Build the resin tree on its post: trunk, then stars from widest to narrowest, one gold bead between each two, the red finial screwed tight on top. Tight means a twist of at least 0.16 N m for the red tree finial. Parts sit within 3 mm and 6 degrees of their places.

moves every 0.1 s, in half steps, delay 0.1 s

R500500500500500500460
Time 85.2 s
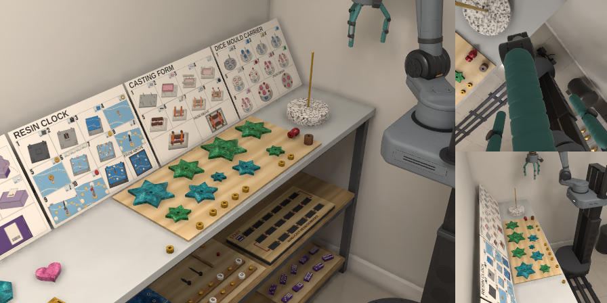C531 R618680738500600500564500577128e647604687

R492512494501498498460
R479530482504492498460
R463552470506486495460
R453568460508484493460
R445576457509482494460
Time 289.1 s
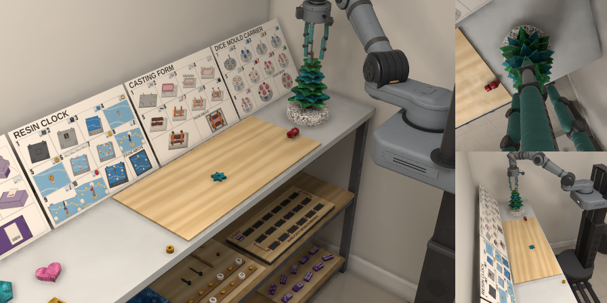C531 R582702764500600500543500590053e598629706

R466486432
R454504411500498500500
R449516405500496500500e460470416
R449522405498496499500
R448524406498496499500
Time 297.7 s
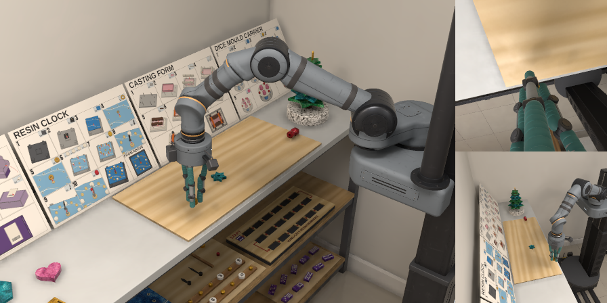C531 R481741600499600500517500599020e530632591

R548460590
R548462590
R549462591
R549460589
R548460590
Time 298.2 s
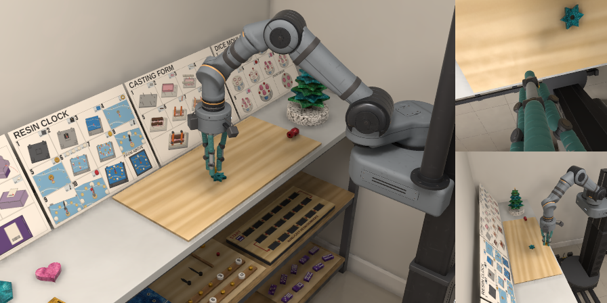C531 R494730624500600500517500599020e540621605

R549462591
R549462591
R548462590e533484542
R547462587
R547462587
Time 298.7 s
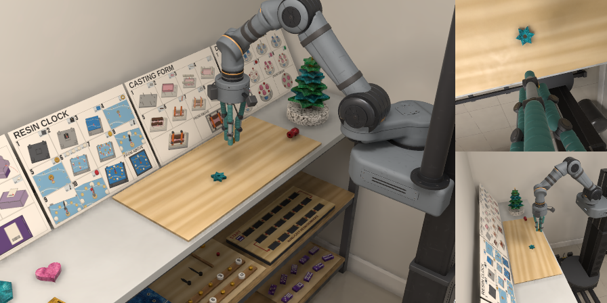C531 R508719648500600500517500599020e549615618

R548462590
R546464592
R548464590
R549462589
R549462589
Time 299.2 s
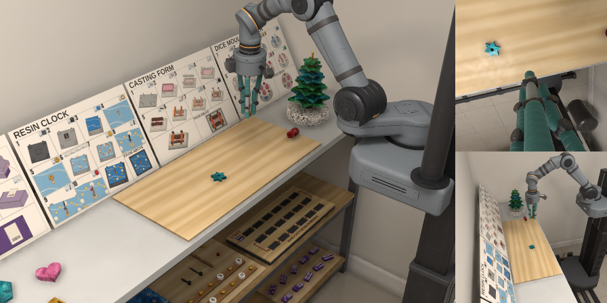C531 R522709672500600500517500599020e557612632

R548464590
R546464592
R549464591
R549464589502500501500
R549462589
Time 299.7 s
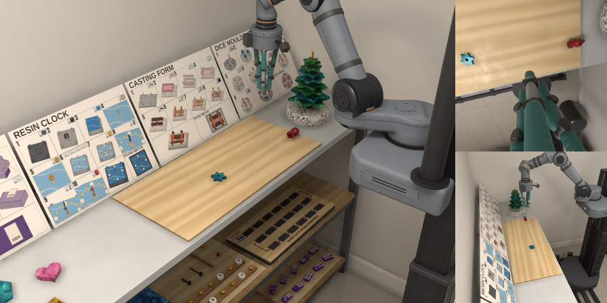C531 R535699696501600500517500599020e564612648

R548462590
R548466590
R546466589e525528573
R540472574
R529480554
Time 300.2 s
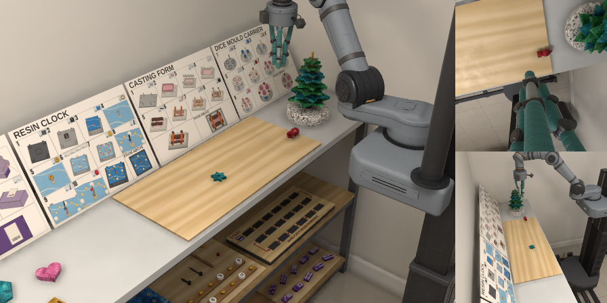C531 R548689720500600500517500598020e572617667

R516488532
R505494514
hold
hold
hold
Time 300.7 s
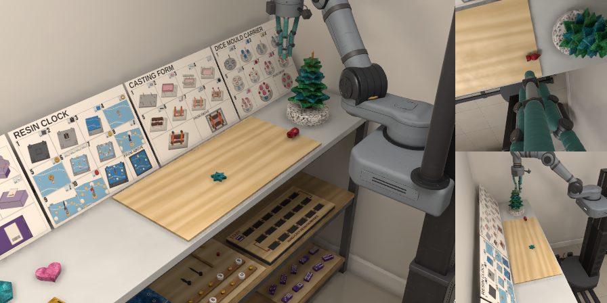C531 R551686726500600500517500598020e573619671

B500496500
B500484500
B499468500
B499455500
B500447500
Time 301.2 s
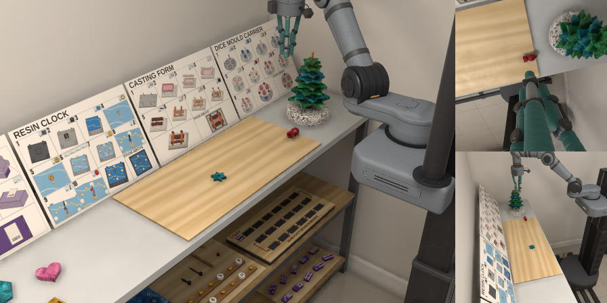C531 R557686732501600501517499598020e581619679

B500447500
B499454501
B499467501
B500483500
hold
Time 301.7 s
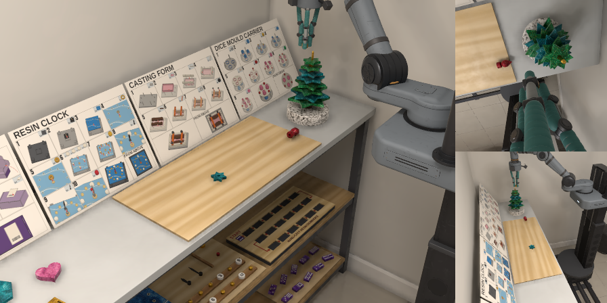C531 R573687751500600500517500598020e595619696

hold
hold
hold
hold
hold
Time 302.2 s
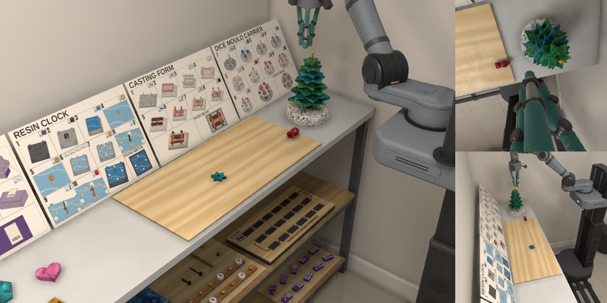C531 R572686751500600501517499598020e594619696

hold
R502500501
R514502518
R525506536
R533512552
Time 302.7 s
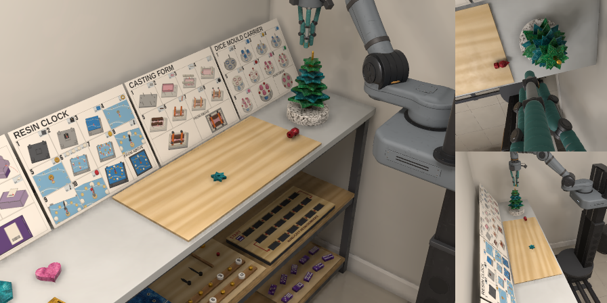C531 R574687753500600501517499598020e596621699

R535520556
R528524543
R515524526
R506524512
R500524503
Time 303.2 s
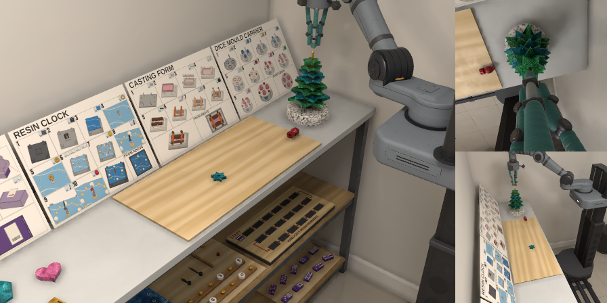C531 R582693764500600500517500598020e600627708

R498524499
R500524500
R500530500
R500534500
R500530500
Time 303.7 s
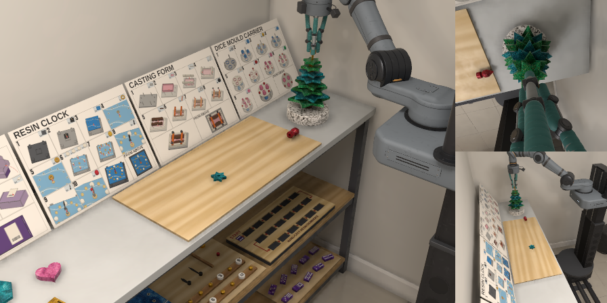C531 R582700764500600500517500598020e599628707

R500520500
R500510500
hold
hold
R500496500500500500525
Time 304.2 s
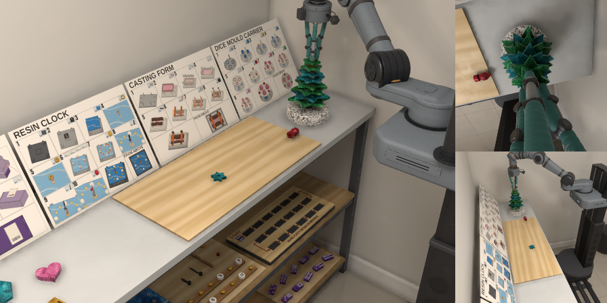C531 R582704764500600500517500598020e598629707

R500494500
R500492500
R500490500
R500486500
R500480500
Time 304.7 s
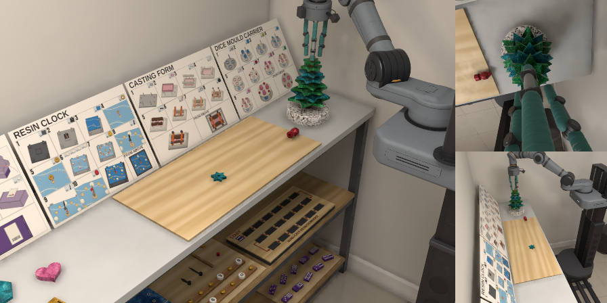C531 R582701764500600501517499598045e599628707

R500474500
R501468496
R495470474
R489478447e487464450
R470500426e472468430
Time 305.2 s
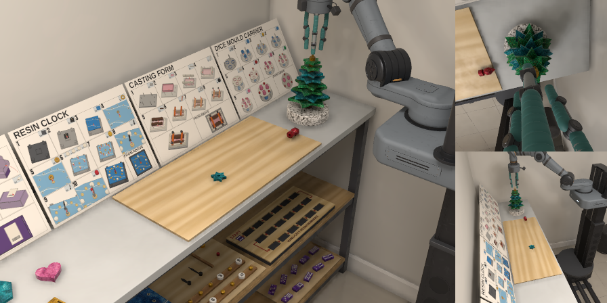C531 R581694759500600500517500598045e598622701

R450520416
R440532416
R438536422
R440538423
R438536422
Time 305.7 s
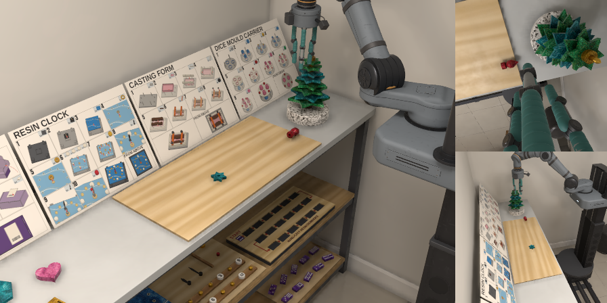C531 R565702737500600501517499598045e588617683

R437536421
R437536421
R437538423
R437536423e463512450
R436538422
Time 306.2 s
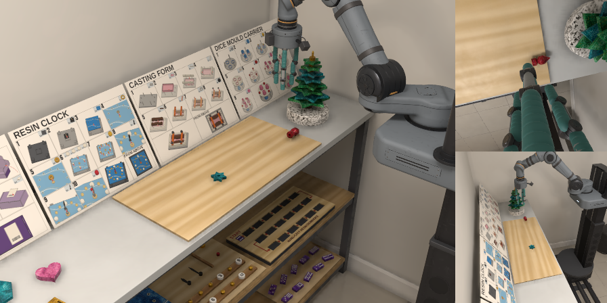C531 R548713716500600500517500599045e578618669

R436536422
R437536423
R439536425499500502500
R439538425
R437538423
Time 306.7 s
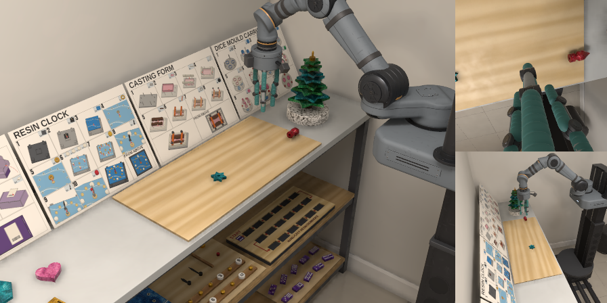C531 R530723695500600500517500598045e567622658

R437536423
R436536422
R436538422e459534455
R436538425e461536456
R436538425e461536459
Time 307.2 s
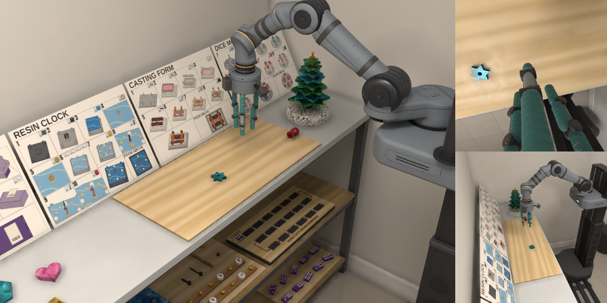C531 R512733675500600500517500598045e556631646

R436536425e461538459
R438536426e461544459
R442534430
R455526444
R469518465
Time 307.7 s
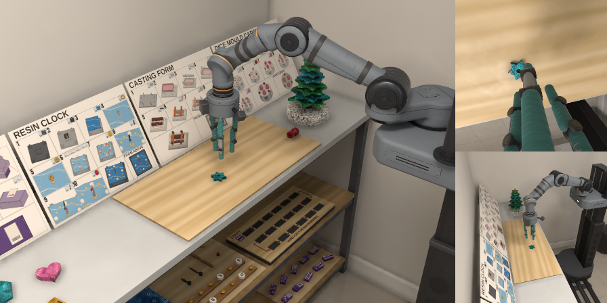C531 R497743656501600500517500598045e546642636

R485508486
R497502498
hold
hold
R501520498
